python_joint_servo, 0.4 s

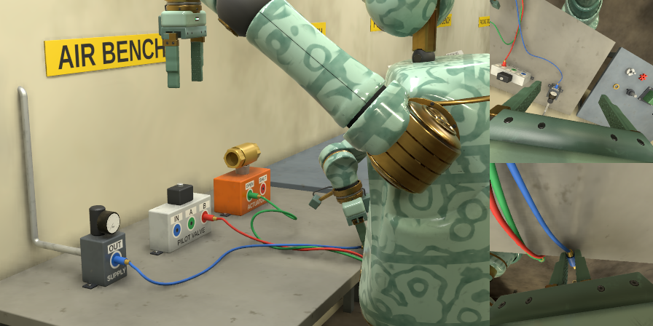R joints 82 89 -116 135 -135 94 9, 185 -382 881, -33 -7 -94, 19 -98 0, 14. L joints 136 -1 -105 54 -94 128 -171, 482 -4 1303, 0 0 -100, 0 100 0, 110. Torso joints 360. Base. Camera 7 1237 1434, 27 -94 -22, -96 -28 -1
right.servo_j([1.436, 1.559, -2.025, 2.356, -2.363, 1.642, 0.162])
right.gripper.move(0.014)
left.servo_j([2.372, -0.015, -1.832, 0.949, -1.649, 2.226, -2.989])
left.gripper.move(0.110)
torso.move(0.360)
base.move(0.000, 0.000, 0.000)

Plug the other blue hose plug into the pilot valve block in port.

right.servo_j([1.489, 1.548, -1.946, 2.438, -2.412, 1.844, -0.031])
right.gripper.move(0.000)
